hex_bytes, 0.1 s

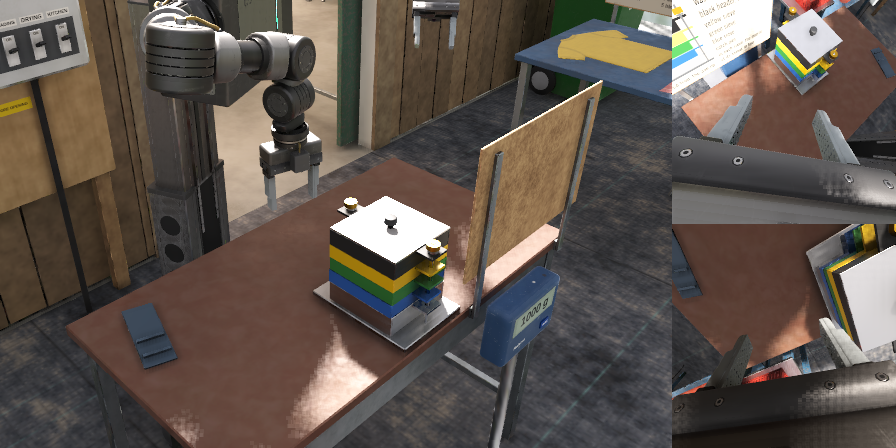R -79 717 1181, 0 100 0, 86 -1 52, 79. L 241 570 1657, -5 71 -70, -100 0 8, 71. Base. Camera 1049, 0 55 83, 100 -1 0

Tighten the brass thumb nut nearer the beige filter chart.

done
